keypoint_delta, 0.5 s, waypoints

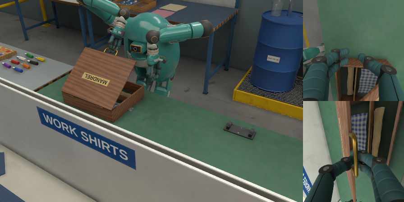R -253 701 1600, -33 80 -51, 43 61 67, 0, tips 0 -1 142, 12 1 145, -12 2 144. L -1 767 1383, 1 100 0, -55 1 -84, 18, tips 0 18 146, 12 -17 147, -12 -17 147. Base. Camera 983, -1 56 83, 100 2 0

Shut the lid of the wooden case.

R520597529528534540530525545t500518487i500482490m500484491 L501500501502500503497500496t500500500i500500500m500500500 B500500500
